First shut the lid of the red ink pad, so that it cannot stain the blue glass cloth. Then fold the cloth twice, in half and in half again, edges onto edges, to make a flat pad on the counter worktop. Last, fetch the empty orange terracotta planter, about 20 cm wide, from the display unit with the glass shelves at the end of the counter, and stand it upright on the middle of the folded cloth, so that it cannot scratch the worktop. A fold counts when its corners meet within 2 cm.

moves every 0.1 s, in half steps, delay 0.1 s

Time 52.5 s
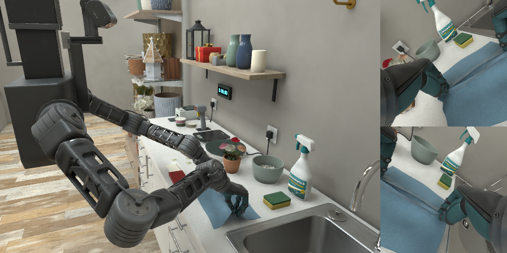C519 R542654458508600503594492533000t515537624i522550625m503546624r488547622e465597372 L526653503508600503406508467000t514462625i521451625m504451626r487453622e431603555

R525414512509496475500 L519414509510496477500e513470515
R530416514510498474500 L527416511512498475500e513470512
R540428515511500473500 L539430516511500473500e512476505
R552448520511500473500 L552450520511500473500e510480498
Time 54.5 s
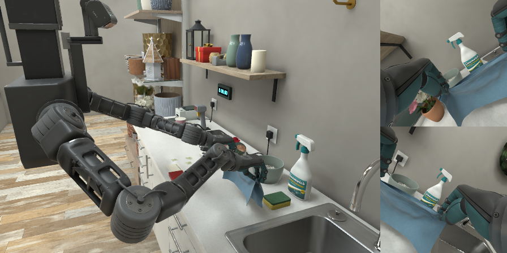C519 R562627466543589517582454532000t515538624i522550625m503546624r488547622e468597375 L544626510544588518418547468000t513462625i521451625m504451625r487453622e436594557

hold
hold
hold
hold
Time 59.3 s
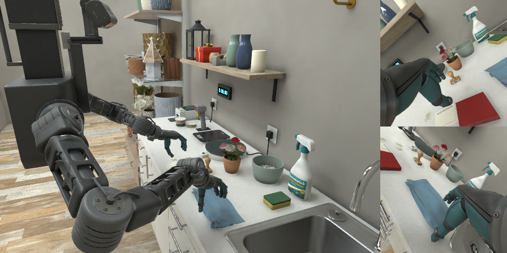C519 R517647458505600505564494576094t515492624i521601625m504601626r487602622e457587358 L483632539530595513415532459052t515487624i521420626m504420626r487419621e396601599

R510502522496468502500 L474464595500496503500e427448548
R511502524497466500500 L474464595497494503500e424446542
R511504524497466500500 L474464595e422444535
R514504523497468500500 L474466595500496503500e422442529
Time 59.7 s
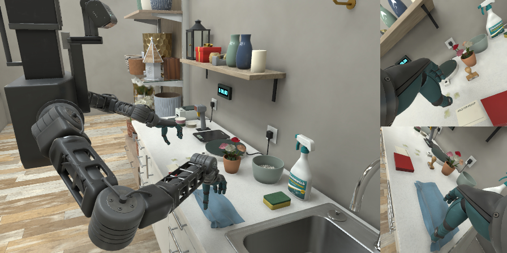C519 R519647463502600503544497590094t515492624i521601625m504601626r487602622e461590364 L477624560527595514416530456052t515487624i521420626m504420626r487419621e380590610

R514506523497468500500 L474466595500496503500
R514506526497468500500 L475464596499496501500
R514506526497466500500 L475464596497496503500
R513506525497466500500 L474464595499496504500
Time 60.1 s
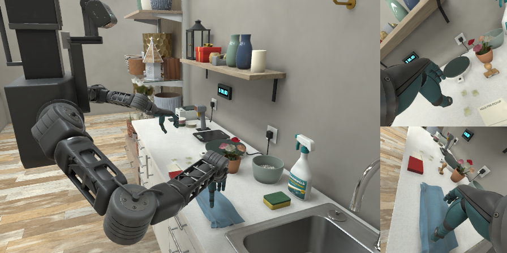C519 R522648468501600501522499598094t515492624i521601625m504601626r487602622e467593371 L472617580525596514416529453052t515487624i521420626m504420626r487419621e363578615

R515506525497468500500 L474464595500496503500
R514506523497468500500 L473466592499496501500
R511504521499472501500 L479470580499496501500
R509504517500480500500 L485478562
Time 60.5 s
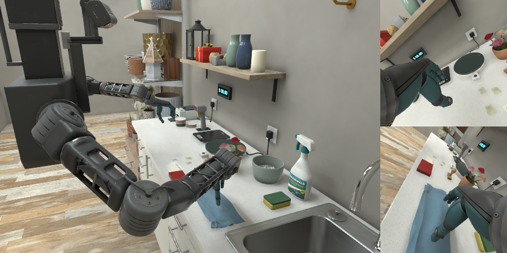C519 R525649473500600500497500600094t515492624i521601625m504601626r487602622e472596381 L466609601523596513417526451052t515487624i521420626m504420626r487419621e349567615

R506502508500490500500 L492488533500498500500
hold
hold
R500500500499500499500
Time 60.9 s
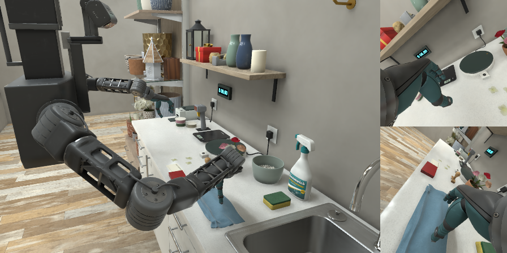C519 R526650475499600500487500599094t515492624i521601625m504601626r487602622e474597386 L464606609522597513418526449052t515487624i521420626m504420626r487419621e345564614

L500500500
hold
hold
Ri499501500m500494499r500499500
Rt500498499i497502499m500471493r500481499
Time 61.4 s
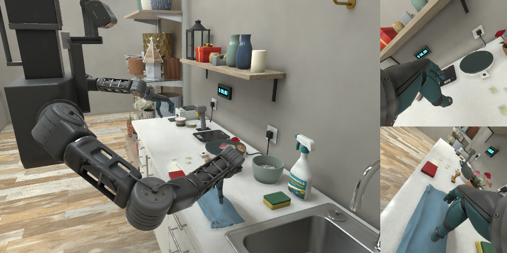C519 R526650475500600499487501599094t515492624i521601625m504601626r487602622e474597386 L464606609522597513418526449052t515487624i521420626m504420626r487419621e345564614

Rt500496499i495503499m501450472r501451484
Rt500496499i495503499m502453457r502444459
Rm502474462r503462447
Ri499501500m501492479
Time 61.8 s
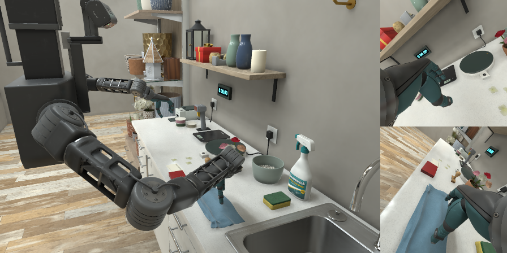C519 R526650475500600499487501599074t515489623i516605624m505552599r488553605e474597386 L464606609522597513418526449052t515487624i521420626m504420626r487419621e345564614

Rm500497492
Rm500499495r500500496
R500502500t500505501i500491501
R499506501500496500500t500511501i500483501
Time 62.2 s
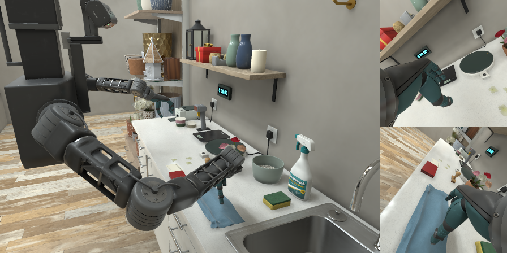C519 R526650475500600499487501599071t515488623i515605624m506543577r490540567e474597386 L464606609522597513418526449052t515487624i521420626m504420626r487419621e345564614

R499512504500490500500t500513501i500484501
R497518506501486501500t500512500i500487500
R497520506501486501500t500512500i500493500
R497520506500486500500t500511500i500494500
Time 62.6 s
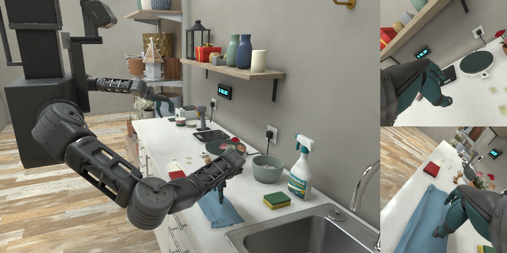C519 R526652476500600500481500598048t515502624i515587625m506543575r490540566e474598388 L464606609522597513418526449052t515487624i521420626m504420626r487419621e345564614

R497518506500486500500t500504500i500495500m500500499
R497518506500486500500t501512499i501485499m500500497r500500498
R497520506500486500500t500502500i500497500m500500499r500500499
R497518506500488500500t501514499i501489499m500500498r500500498
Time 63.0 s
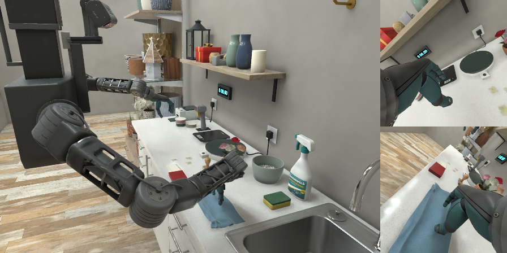C519 R525656477500600500471500596033t515512624i515577625m506543574r490540566e475600391 L464606609522597513418526449052t515487624i521420626m504420626r487419621e345564614

R497516503500490500500t500497500i499507500m500500502r500500501
R497522503
R500528500500498500500i499508501
R500524500
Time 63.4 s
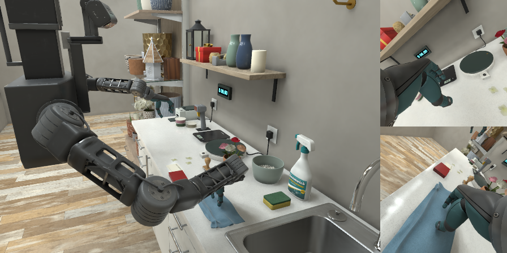C519 R525660478500600500464500593029t515516624i515577625m506543574r490540566e475602394 L464606609522597513418526449052t515487624i521420626m504420626r487419621e345564614

R500516500
R500510500
R499512499i500501500
hold
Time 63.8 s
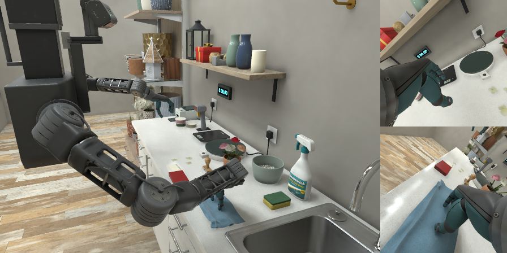C519 R525663478500600500464500593033t516513624i515580625m506543575r490540566e475603395 L464606609522597513418526449052t515487624i521420626m504420626r487419621e345564614

Rt498500501
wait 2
Rt498505500i500495500
R499510499
R499508499t499504500i500495500
Rt499505500i500495500
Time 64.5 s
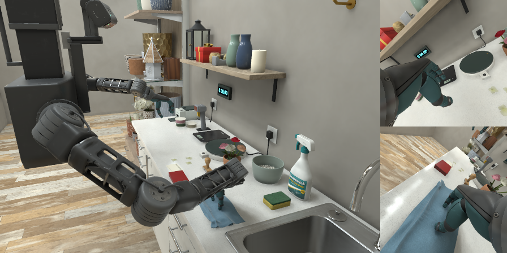C519 R525663478500600500464500593030t516515625i515577626m506543575r490540566e475603395 L464606609522597513418526449052t515487624i521420626m504420626r487419621e345564614

R496508499i500494500
Rt499505500
Rt500505500i500494500
Rt500506500i500494500
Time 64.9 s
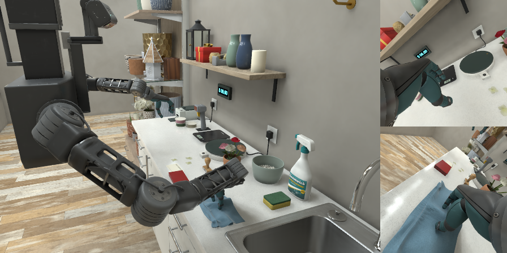C519 R525663478500600500464500593026t515517625i515572626m506543575r490540566e475603395 L464606609522597513418526449052t515487624i521420626m504420626r487419621e345564614

Ri500494500
Rt500506500i500493500
Rt500506500i500493500
Rt500507499i500493499
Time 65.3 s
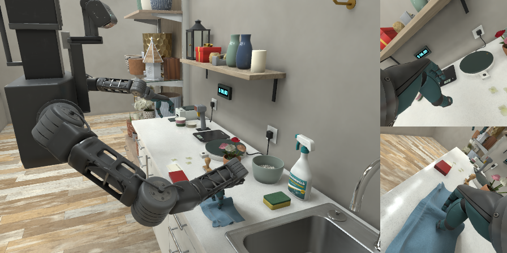C519 R525663478500600500464500593019t515521625i515566626m506543575r490540566e475603395 L464606609522597513418526449052t515487624i521420626m504420626r487419621e345564614

Rt500508499i501493499
Ri501494500
hold
Rt501504500i501495500
